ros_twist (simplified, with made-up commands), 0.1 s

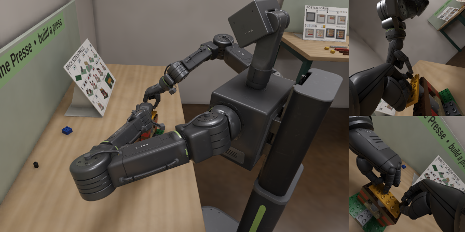R 464 0 153, 3 -1 -100, 86 51 2, 8, tips 13 30 104, 19 50 105, 5 51 105, -9 36 47, -18 35 43. L 436 53 139, 33 -43 -84, -50 68 -54, 0, tips 17 -37 67, 14 -43 105, 5 -37 63, -9 -33 56, -19 -33 50. Base. Camera -146 699 737, 47 -68 -56, -79 -61 8

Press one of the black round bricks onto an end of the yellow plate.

right_twist: {linear: {x: 0.000, y: 0.005, z: -0.017}, angular: {x: 0.00, y: 0.00, z: 0.00}}
right_gripper: {position: 0.000}
right_thumb: {thumb_x: 0.000, thumb_y: 0.000, thumb_z: 0.000}
right_index: {index_x: 0.000, index_y: 0.000, index_z: 0.000}
right_middle: {middle_x: 0.000, middle_y: 0.000, middle_z: 0.000}
right_ring: {ring_x: 0.000, ring_y: 0.000, ring_z: 0.000}
right_little: {little_x: 0.000, little_y: 0.000, little_z: 0.000}
left_twist: {linear: {x: 0.000, y: 0.000, z: 0.000}, angular: {x: 0.00, y: 0.00, z: 0.00}}
left_gripper: {position: 0.000}
left_thumb: {thumb_x: 0.000, thumb_y: 0.000, thumb_z: 0.000}
left_index: {index_x: 0.000, index_y: 0.000, index_z: 0.000}
left_middle: {middle_x: 0.000, middle_y: 0.000, middle_z: 0.000}
left_ring: {ring_x: 0.000, ring_y: 0.000, ring_z: 0.000}
left_little: {little_x: 0.000, little_y: 0.000, little_z: 0.000}
cmd_vel: {linear: {x: 0.000, y: 0.000}, angular: {z: 0.00}}
